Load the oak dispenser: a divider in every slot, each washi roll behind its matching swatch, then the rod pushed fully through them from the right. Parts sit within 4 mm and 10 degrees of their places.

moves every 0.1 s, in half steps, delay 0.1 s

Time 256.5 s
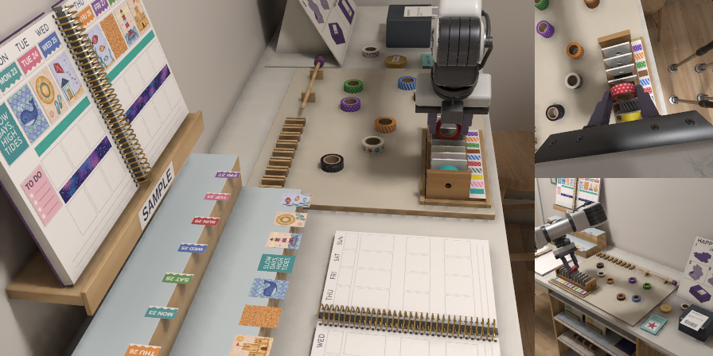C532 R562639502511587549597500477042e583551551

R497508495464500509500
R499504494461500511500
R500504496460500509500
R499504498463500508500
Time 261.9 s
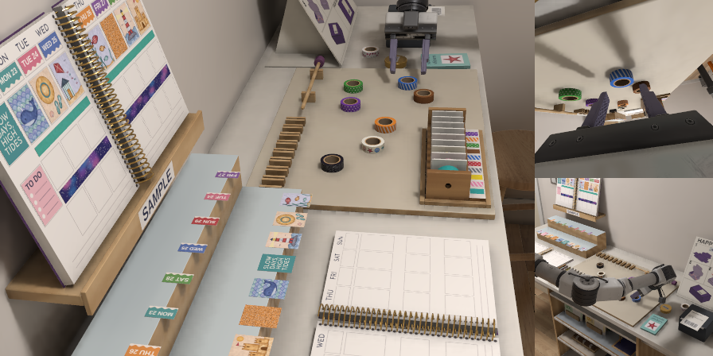C532 R561649589484574435597500476055e646594578

R497500499500500500500
hold
hold
hold
R500508500
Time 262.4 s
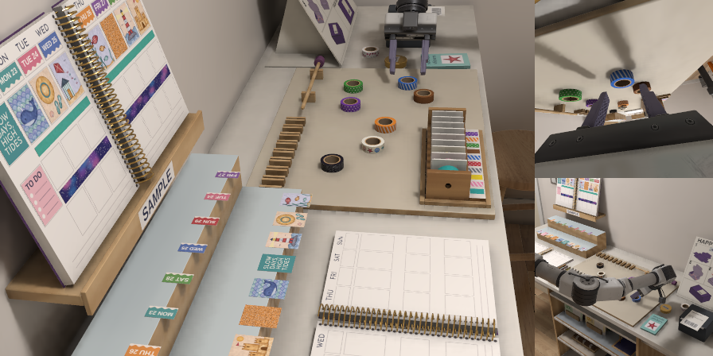C532 R561649589484574435597500476055e646594578

R500518500
R500526500
R500530500
R500524500
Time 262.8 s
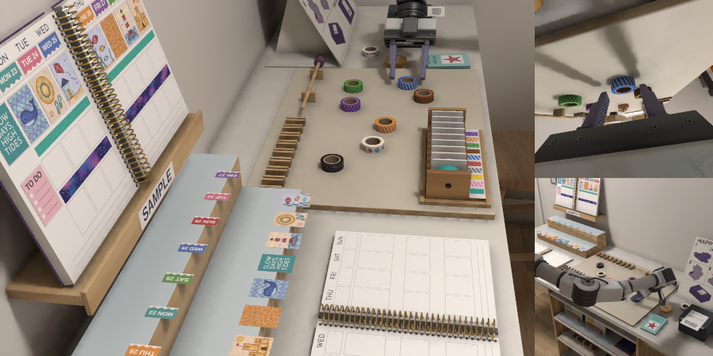C532 R561653589484574435597500476055e645595578

R500514500
hold
hold
R500504500500500500482
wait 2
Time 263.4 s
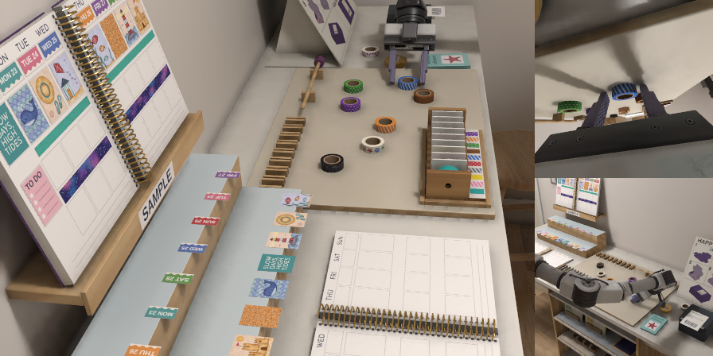C532 R561655589484574435597500476055e644597577

hold
R500502500502500499500
hold
hold
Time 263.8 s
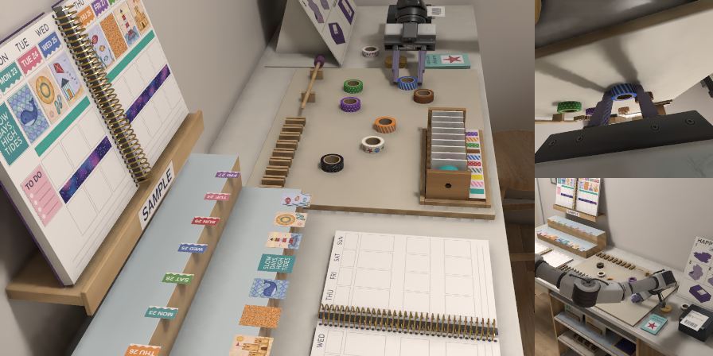C532 R561655589484574435597500476041e644597577

hold
R499488498
R498472492504500500500
R498456465516500496500
R500448435529500494500
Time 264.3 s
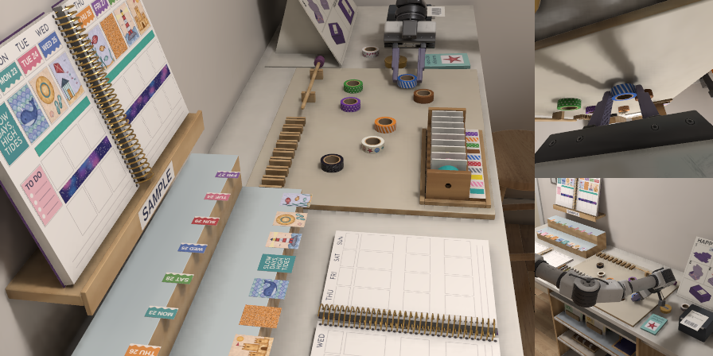C532 R561653588484575436597500476041e645595578

R503444406538500491500
R504446394545500490500
R501448389548500489500
R501448389547500487500
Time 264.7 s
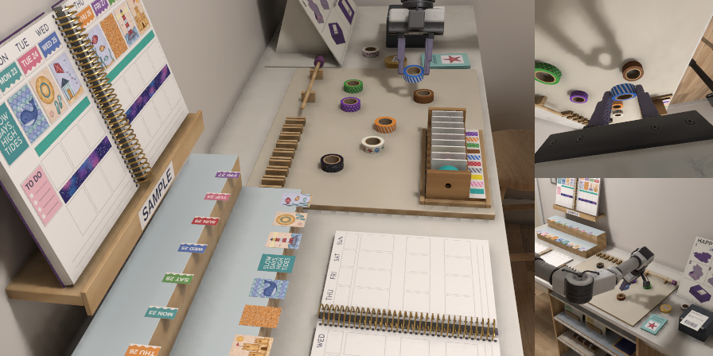C532 R561642571489590458597500476041e656582579

R503454388547500487500
R504462385548500489500
R503480384550500488500
R504496381550500488500
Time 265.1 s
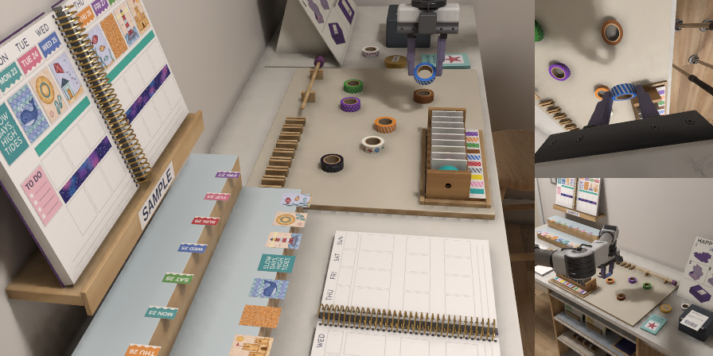C532 R562633547498600492597500476041e648561579

R503506379550500488500
R503504379552500487500e304458435
R502504386549500486500
R501506398544500489500
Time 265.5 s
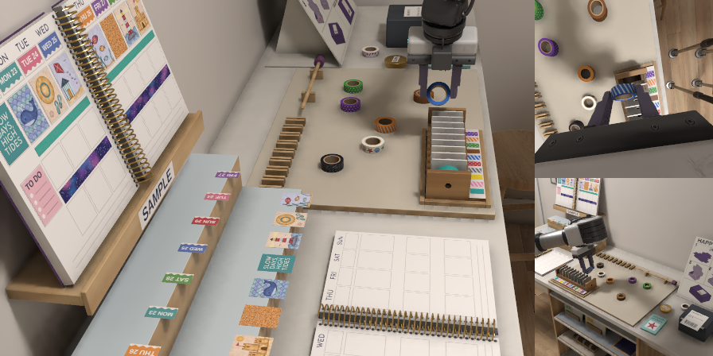C532 R563633522507595529597500477041e614547570

R502508429530500493500
R501508463514500497500
R501506488504502498500
hold
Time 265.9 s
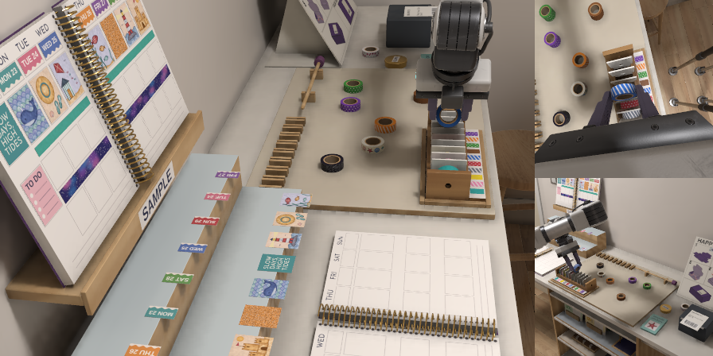C532 R563634507512586550597500477041e588547554

R499500498500500500500
hold
hold
hold
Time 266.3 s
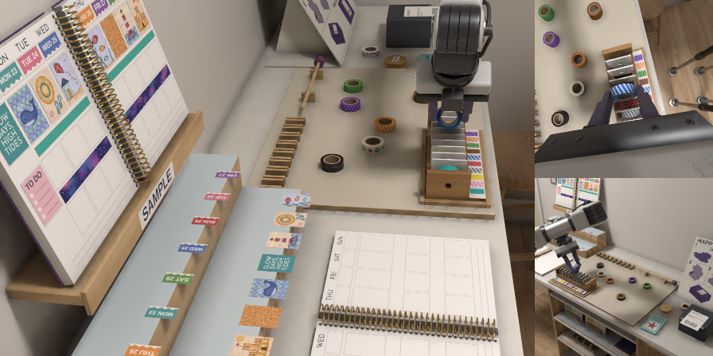C532 R563634506512586550597500477041e587547553

hold
R501510506500500500508
R501520511
R500524504497500499500
R500520496494500501500
R499516494484500504500
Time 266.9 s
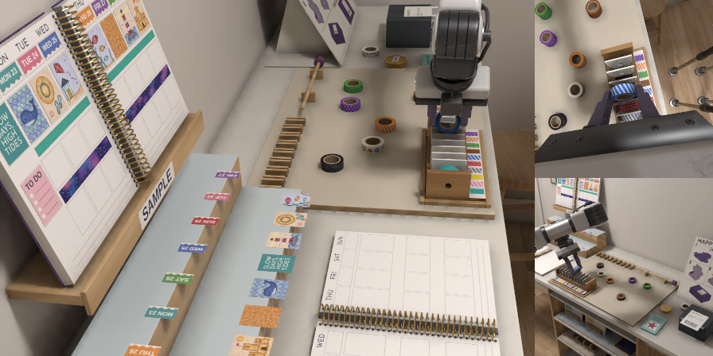C532 R563638508512586550597500476041e587549554

R499516494472500508500
R500510496464500509500
R499504494460500509500
R499502494460500509500
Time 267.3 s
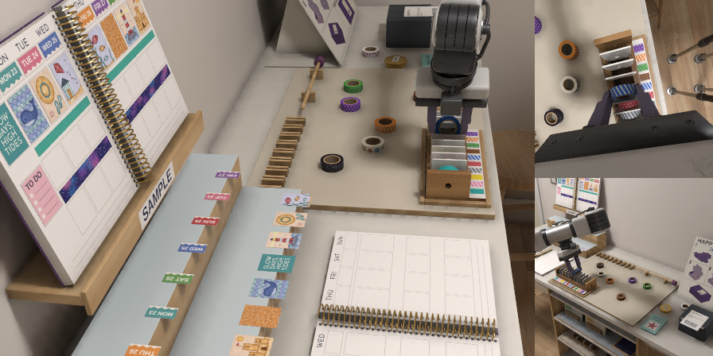C532 R563641506508593534597500477042e595552561

R500504496464500509500
R499506498471500508500
R500508500476500506500
R500506500486500503500
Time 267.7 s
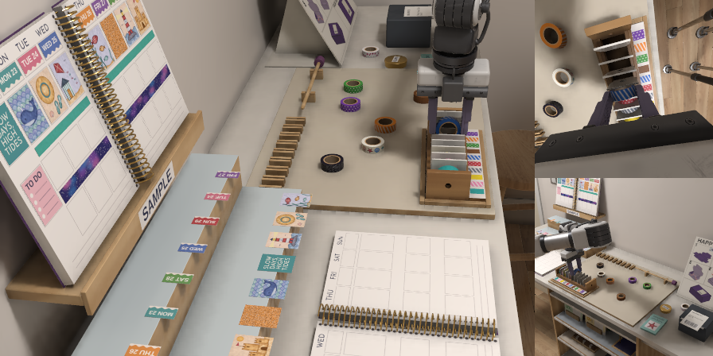C532 R563642506502600510597500477041e611558571

hold
hold
R501500502496500502500
R502502504492500502500
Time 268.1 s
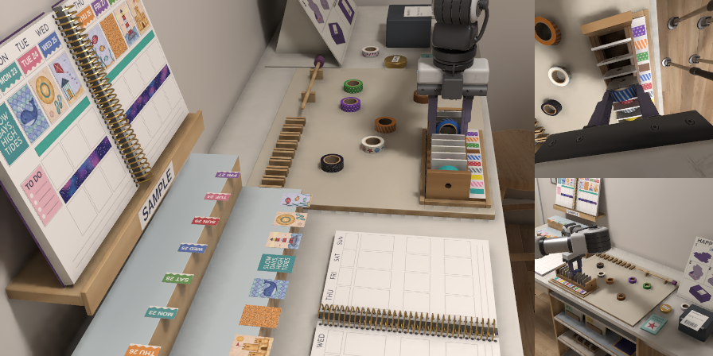C532 R563642506501600503597500477041e615560573

R502508504
R501516502
R500526500
R500530500
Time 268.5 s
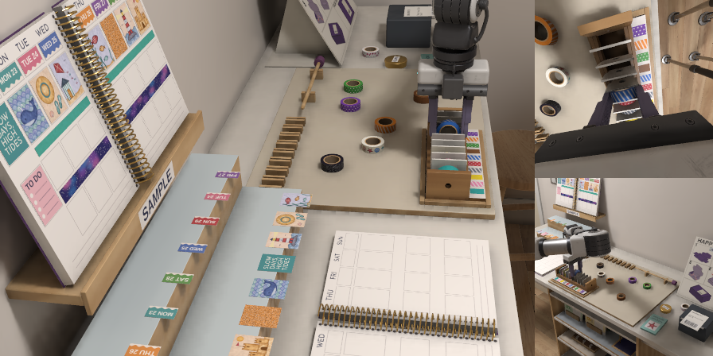C532 R563644506500600500597500477041e617562575

R500522500
hold
hold
R500500500500500500534
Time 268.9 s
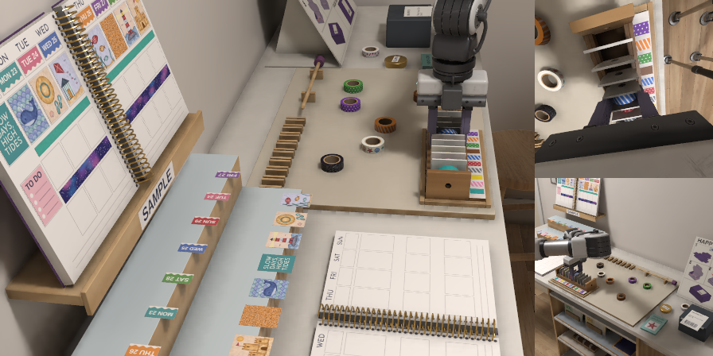C532 R563648506500600500597500477041e616564575

hold
hold
hold
hold
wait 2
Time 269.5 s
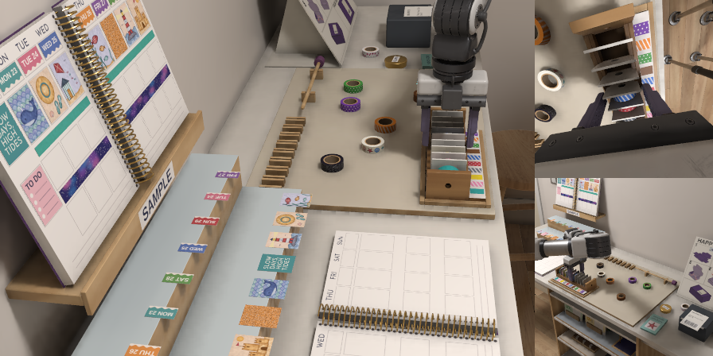C532 R563648506500600500597500477071e616564575

hold
hold
hold
R498468501
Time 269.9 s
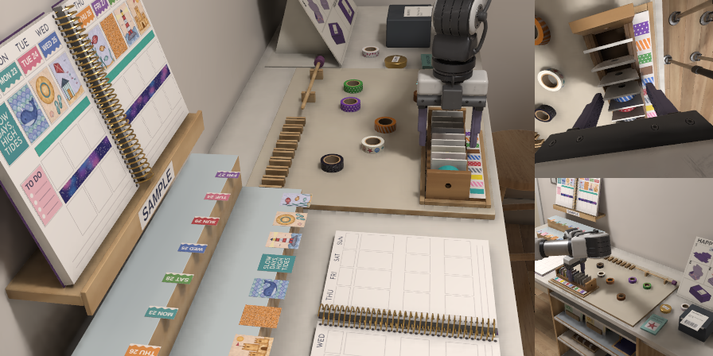C532 R563648506500600500597500477075e616564575

R498438505
R501438515496500502500
R503460532490500503500
R503478566479500504500e606524526
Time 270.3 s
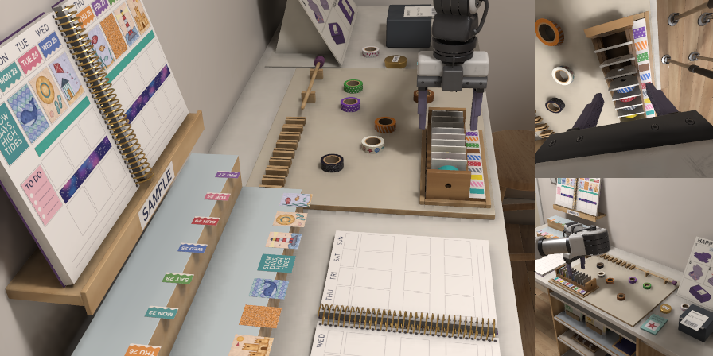C532 R563639508500600499597500477075e620559575

R502488600468500508500
R505494619462502509500
R507498622462500509480
R507510618463500510500
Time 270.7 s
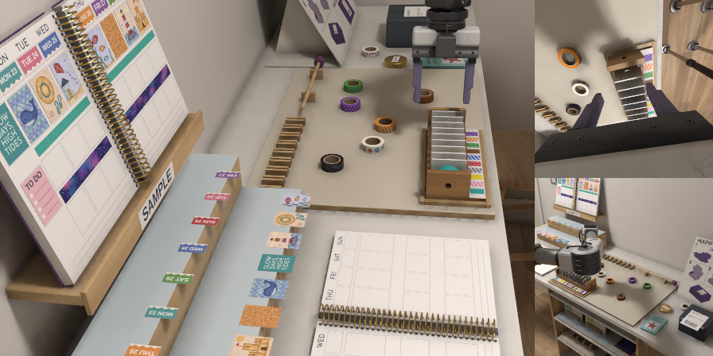C532 R564635526495598479597500477075e646567580

R506524616464500509500
R505538614464500509500
R506544612466498508500
R506546607466498508500
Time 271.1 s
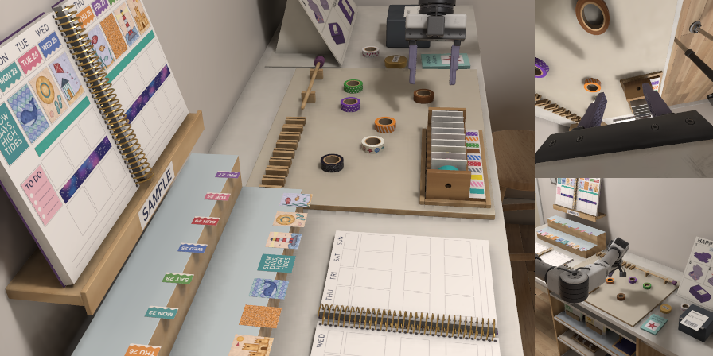C532 R565639551489588453597500476057e662582578

R507544596470500507500
R503536563479500504500
R501522529
R499510507500498500500
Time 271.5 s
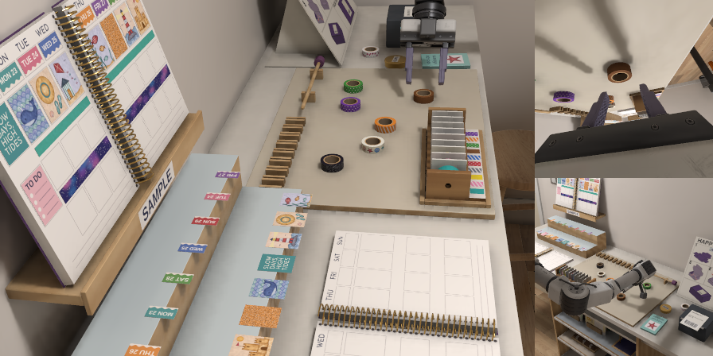C532 R566648570484575435597500476055e660594577

hold
R498502501500500500500
hold
hold
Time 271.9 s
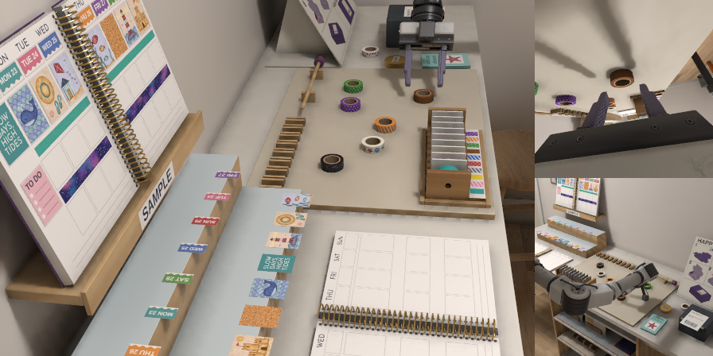C532 R566649571485574435597500477055e659595577

hold
R500508500
R500518500
R500528500
R500530500
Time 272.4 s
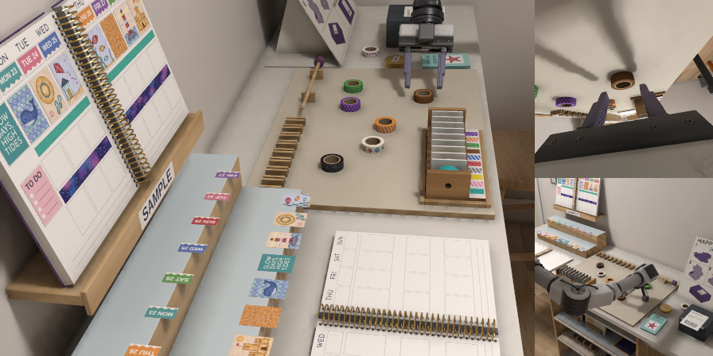C532 R566651571485574435597500477055e659596577

R500524500
R502514499
hold
hold
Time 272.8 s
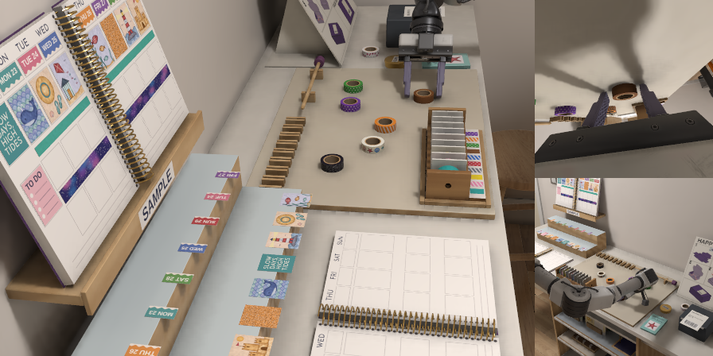C532 R566656571485574435597500477054e658598576

R500502500500500500482
hold
hold
hold
